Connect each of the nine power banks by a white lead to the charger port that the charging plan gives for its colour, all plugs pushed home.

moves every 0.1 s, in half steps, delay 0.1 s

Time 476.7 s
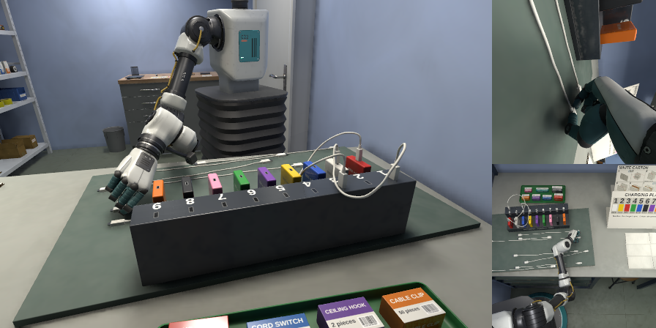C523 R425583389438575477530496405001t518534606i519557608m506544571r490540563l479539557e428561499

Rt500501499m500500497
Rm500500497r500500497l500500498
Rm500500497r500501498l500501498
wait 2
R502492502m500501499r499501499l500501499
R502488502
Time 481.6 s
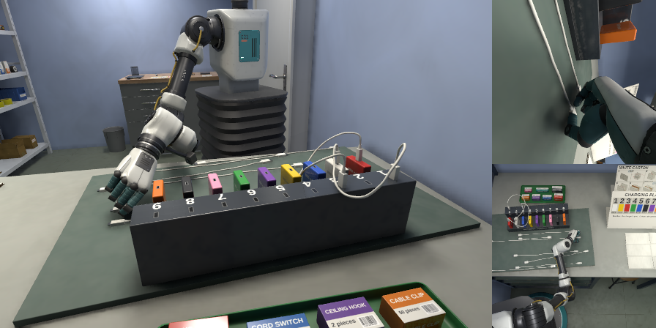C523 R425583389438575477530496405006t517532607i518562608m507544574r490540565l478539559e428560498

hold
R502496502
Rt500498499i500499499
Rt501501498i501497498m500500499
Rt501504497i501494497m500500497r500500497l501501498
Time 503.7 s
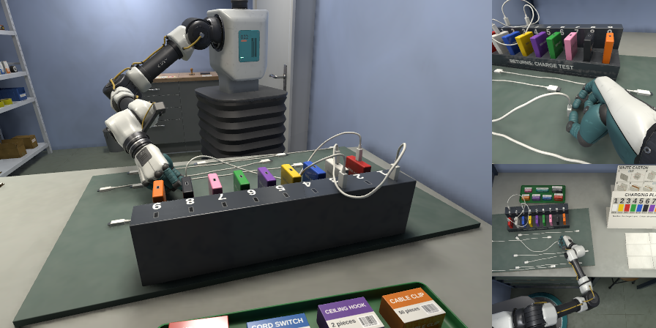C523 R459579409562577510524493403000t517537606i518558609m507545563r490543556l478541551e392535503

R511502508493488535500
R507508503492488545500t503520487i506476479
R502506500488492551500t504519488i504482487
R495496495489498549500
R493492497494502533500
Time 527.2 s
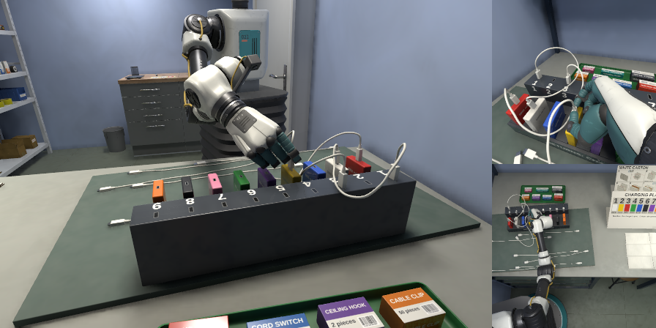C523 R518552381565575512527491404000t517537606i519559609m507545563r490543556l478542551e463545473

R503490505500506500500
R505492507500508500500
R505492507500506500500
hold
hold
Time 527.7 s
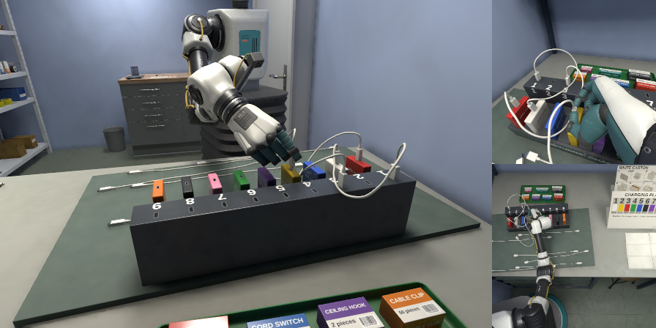C523 R519551382566575509523492403000t517537606i518559609m507545563r490543556l478542551e464546474

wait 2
R502498502t504521486
R502500502
R502502502
R500502502
R500502502
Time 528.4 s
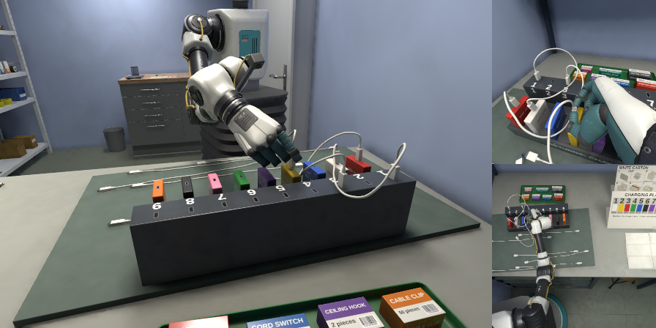C523 R519552381566575509523492403000t517537606i518559609m507545563r490543556l478542551e464546475

R499502504
hold
hold
R502500502
hold
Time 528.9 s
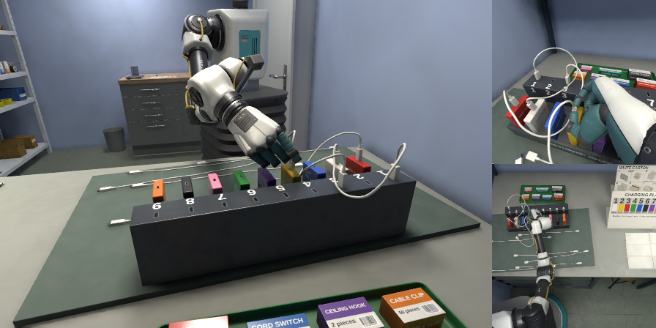C523 R519552381566575509523491403000t517537606i518559608m507545563r490543556l478542551e464547475

hold
R502502502
R502504502
hold
R501506504
hold
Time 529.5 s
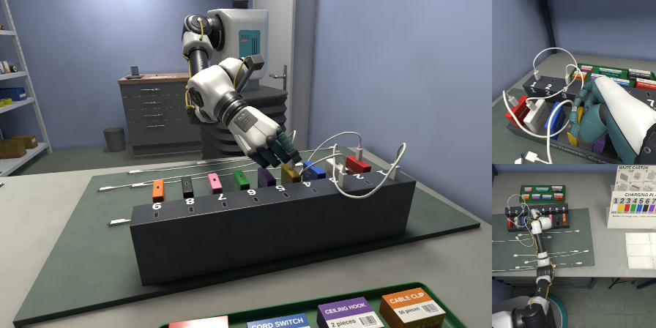C523 R519553381566575509523491403000t517537606i518559608m507545563r490543556l478542551e464547475

hold
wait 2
R502508502
hold
R501506504
R501504504
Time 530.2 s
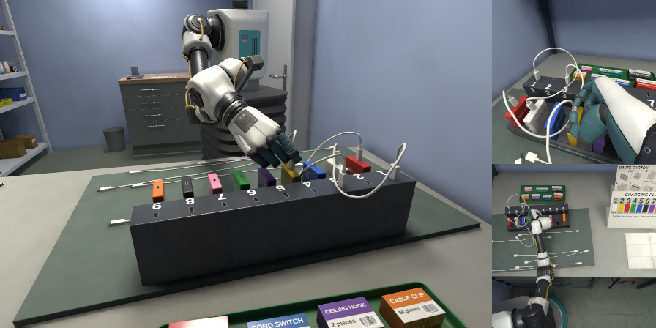C523 R519553381566575509523491403000t517537606i519559608m507545563r490543556l478542551e464547475

hold
R502502502
R499500504
hold
R501498506
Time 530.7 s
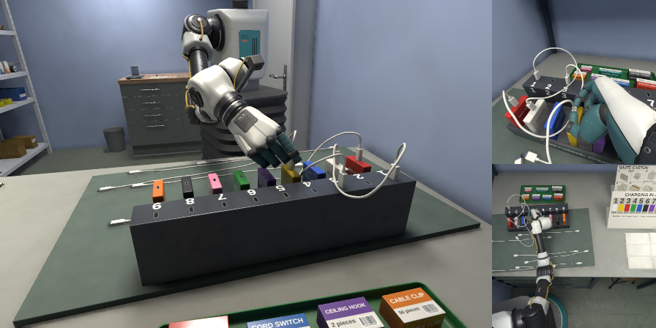C523 R519553381566575509523491403000t517537606i519559608m507545563r490543556l478542551e464547475

R501498506t504522487i505478482
R501500506
R499502506
R501504504
R502504502
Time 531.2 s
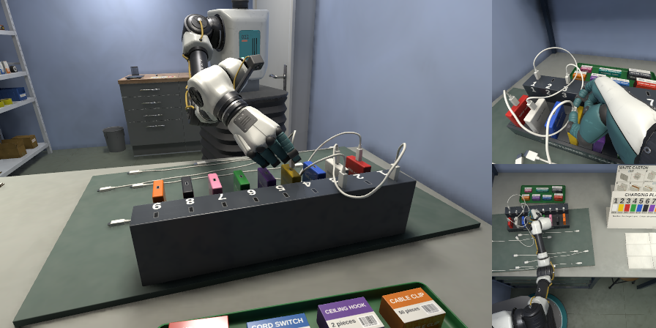C523 R519553382566575509523491403000t518536606i519559608m507545563r490543556l478542551e463547475

R502504500
R502502502
R504500503
hold
R503502505
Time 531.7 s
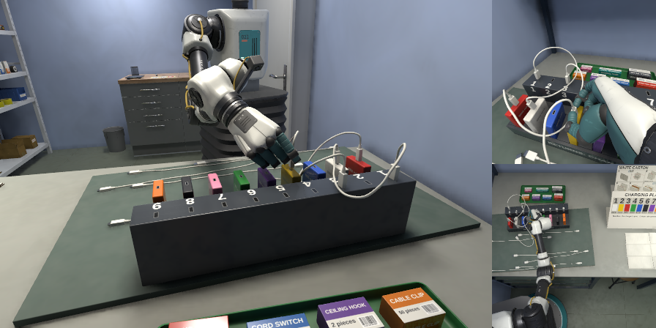C523 R519553382566575509523491403001t519536607i519559607m507545563r490543556l478542551e464547475

hold
R503504505
R504506503
hold
R504502503
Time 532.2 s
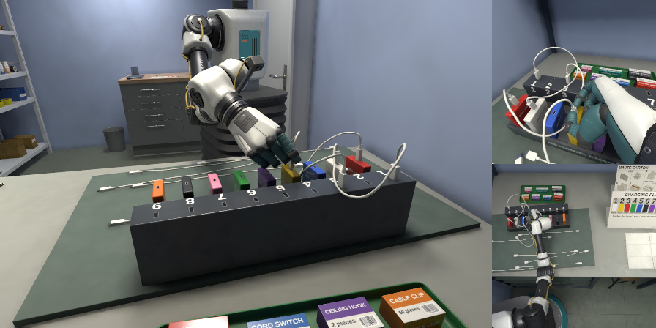C523 R519553382566575509523491403001t519536607i519559607m507545563r490543556l478542551e464547475

hold
hold
R502504502t502523485i505479484
R502506502
hold
hold
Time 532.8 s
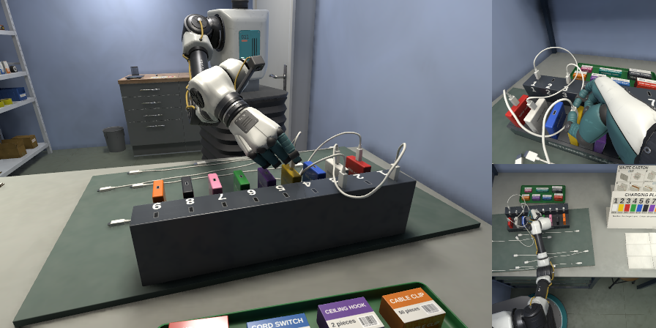C523 R519553382566575509523491403001t519536607i518559607m507545563r490543556l478542551e464547475

R502504498
R502504500
R502504502
R501504504
hold
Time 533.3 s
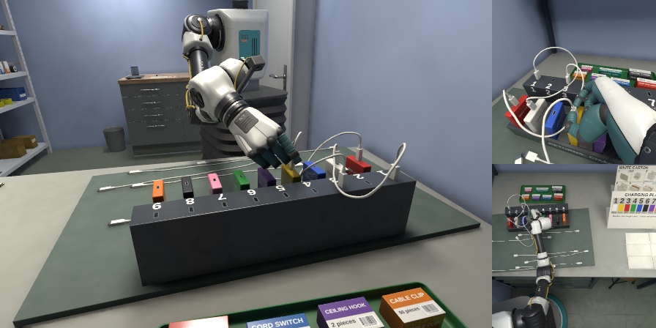C523 R519553382566575509523491403001t519536607i518559607m507545563r490543556l478542551e464547475

R502506502
R502504502
R500502500
hold
R500504502
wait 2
R500506502
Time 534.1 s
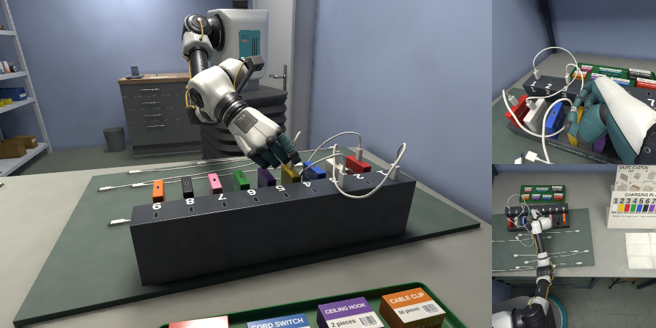C523 R519553381566575509523491403001t519536607i518559607m507545563r490543556l478542551e464547475

R500504500
R498502502
hold
R499504504
hold
R499506504
R500506502
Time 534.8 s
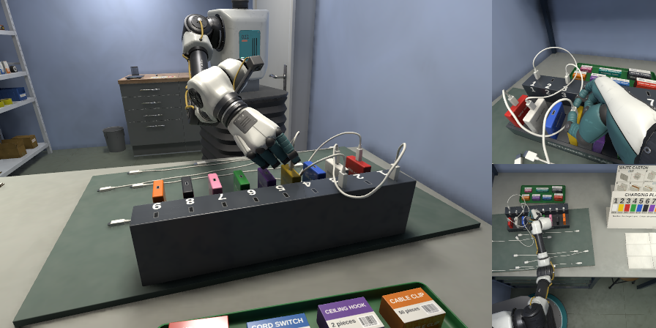C523 R519553381566574509523491403001t519536607i518559607m507545563r490543556l478542551e463547475

R498504502
R499502504
Rt501523484i505479485
R501504504
R501506504
hold
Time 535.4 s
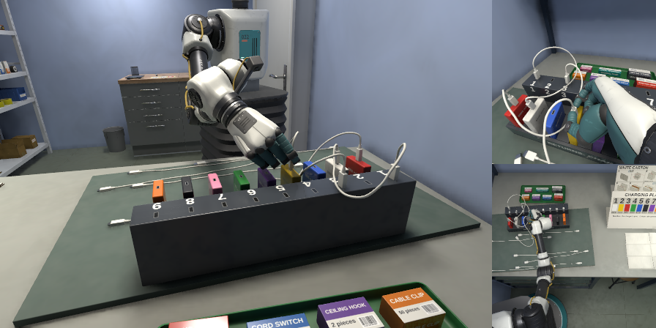C523 R519553382566574509523491403001t519536607i518559607m507545563r490543556l478542551e463547475

R499508504
hold
R500510502
hold
R501512504
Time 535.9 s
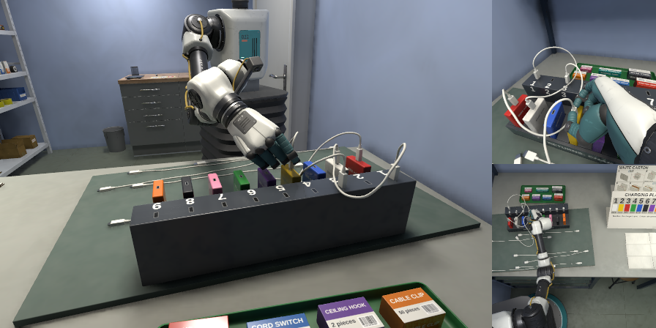C523 R519553382566574509523491403001t519536607i518559607m507545563r490543556l478542551e463547475

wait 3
R500510502
hold
R500508502
hold
hold
R501506504
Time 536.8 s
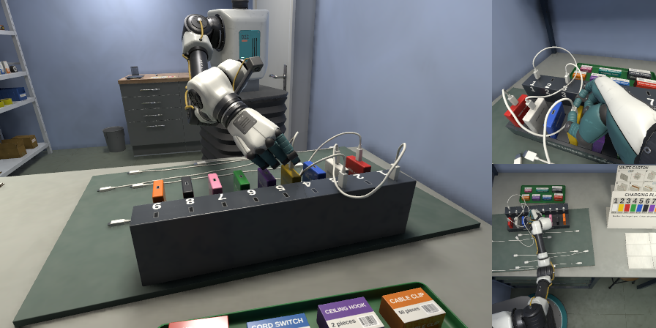C523 R519553382566574509523491403001t519536607i518559607m507545563r490543556l478542551e463547475

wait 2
R500504502
R502502502
hold
R499500504
R498500502
hold
R499498504
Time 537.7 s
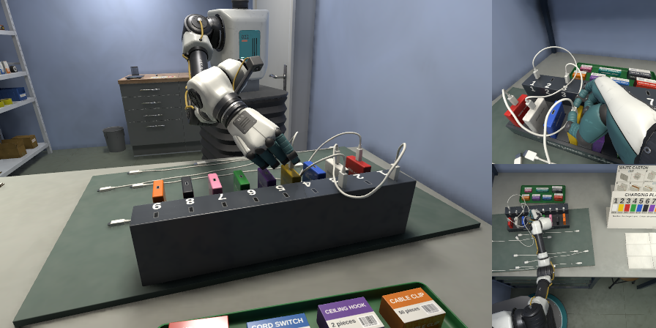C523 R519553381566575509523491403000t519536607i518559608m507545563r490543556l478542551e463547475

R501498506
R499500506
R501502504
hold
R501504504t501523483
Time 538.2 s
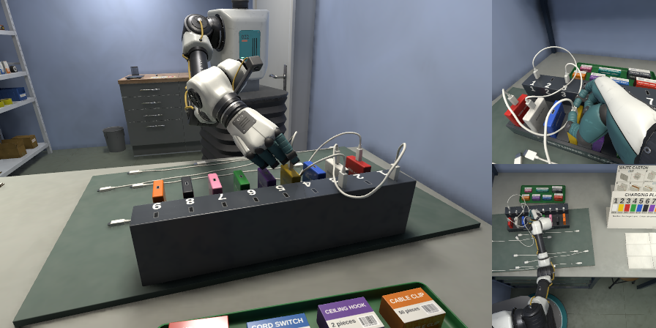C523 R519553382566575509523491403000t519536607i518559608m507545563r490543556l478542551e463547475

hold
R503502505
R505500505
R504500503
R504498501
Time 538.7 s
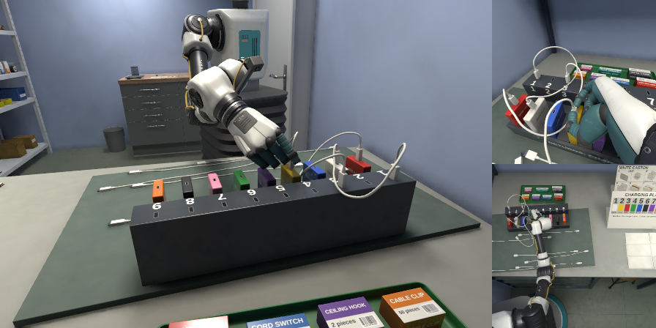C523 R519553382566575509523491403000t519536607i518559608m507545563r490543556l478542551e464547475

hold
hold
R502496498
hold
R502500500
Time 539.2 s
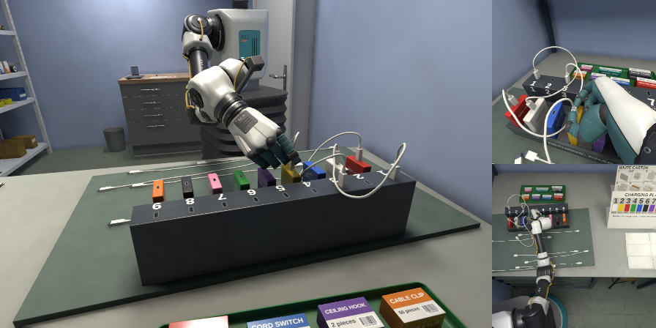C523 R519553381566575509523492403000t519536607i518559608m507545563r490543556l478542551e464546474

R500502502
R502504502
R502504502
R500502502
R498500500
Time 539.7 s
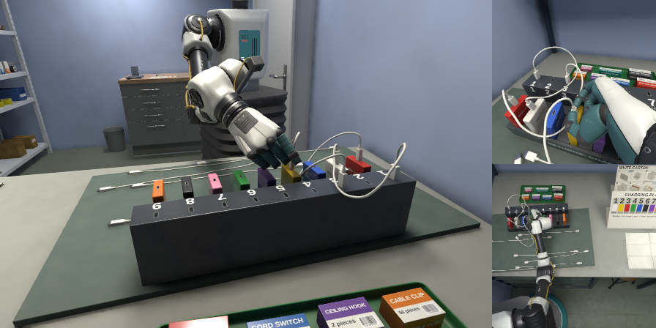C523 R519553381566575509523491403000t519536607i518559608m507545563r490543556l478542551e464546475

R498500498
R498500500
R497498504
R497498504
R497496504
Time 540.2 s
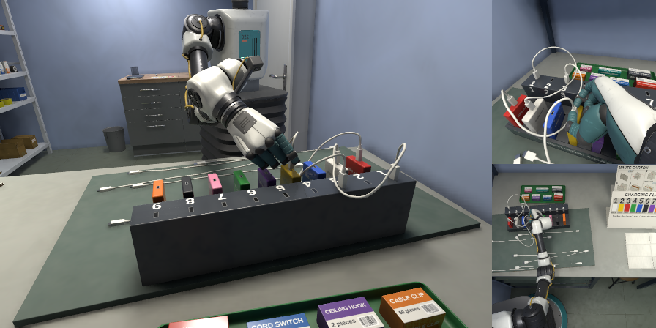C523 R518553381566575509523492403000t519536607i518559608m507545563r490543556l478542551e463546474

R497496506
hold
R499500504
hold
R499504504
R502504502
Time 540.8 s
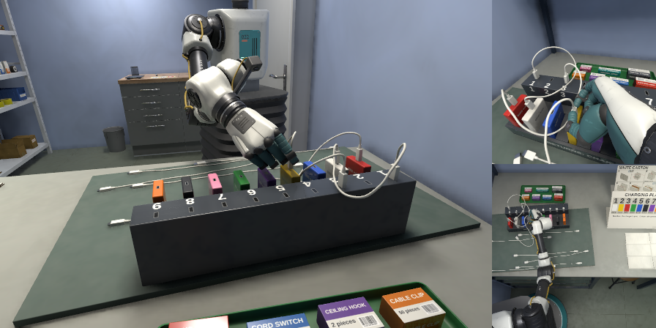C523 R518553381566575509523491403000t519537607i518559608m507545563r490543556l478542551e463547475

R501506504
hold
R501502504t500523483
R501502506
hold
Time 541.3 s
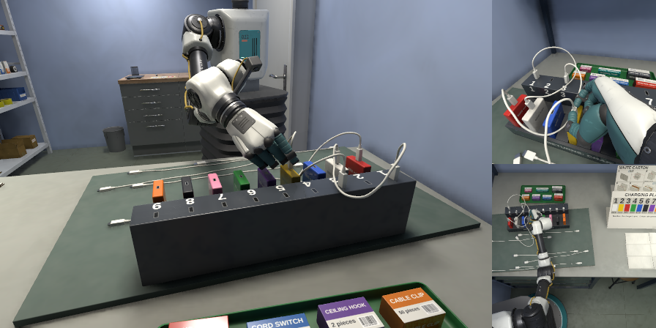C523 R518553381566575509523491403000t519537607i518559608m507545563r490543556l478542551e463547475

R502500509
R505500507
R503500505
R503498505
R504498503
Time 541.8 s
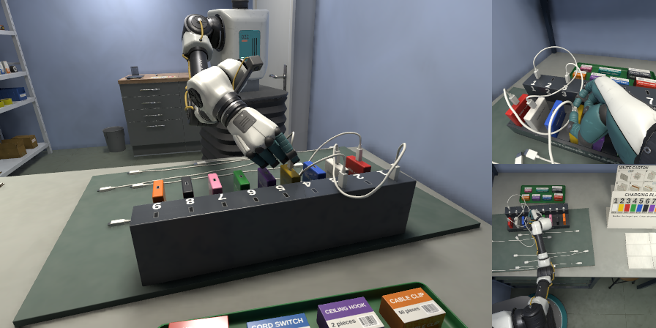C523 R518553382566575509523491403000t516537606i518559608m507545563r490543556l478542551e463547475

R506496503
R506494501
R506498501
R504500503
R501502504
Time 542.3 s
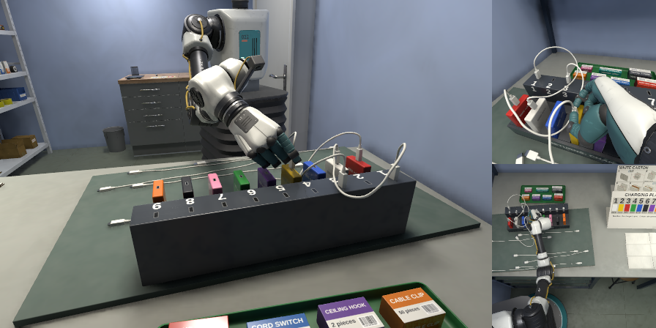C523 R519553382566575509523492403000t516537606i518559608m507545563r490543556l478542551e464547475

R500504502
hold
R502506500
R502504500
R502502500
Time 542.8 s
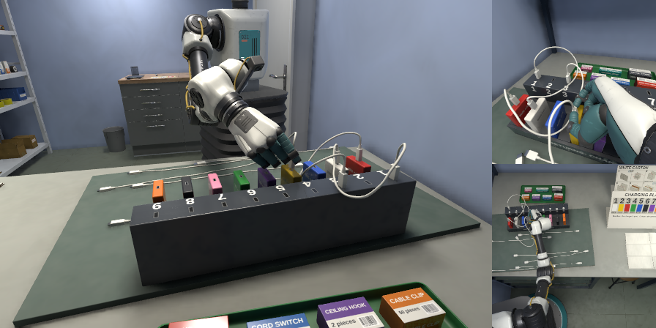C523 R519553382566575509523491403000t516537606i518559608m507545563r490543556l478542551e464547475

R502502498
R502500498
R502498498
R502500502
R502502502
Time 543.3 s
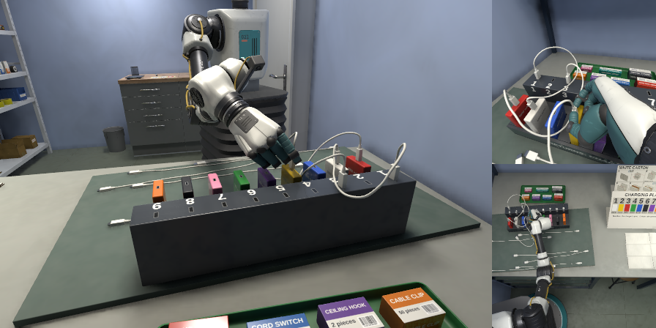C523 R519553382566575509523492403000t517537606i518559608m507545563r490543556l478542551e464547475

hold
R502504502
hold
R500504500
R501502496
R501502494
R501500494
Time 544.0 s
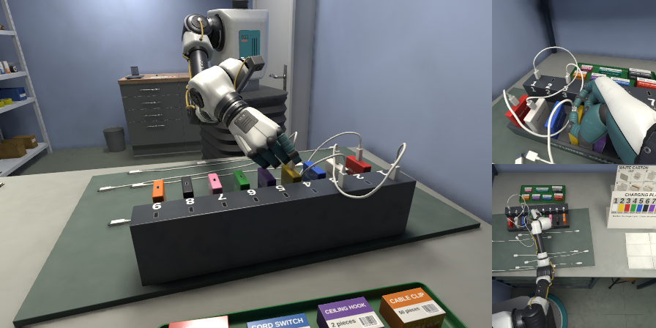C523 R519553381566575509523492403000t517537606i518559608m507545563r490543556l478542551e464546474

R500498500
R499500504
R499502504
R500502502
R500504502
hold
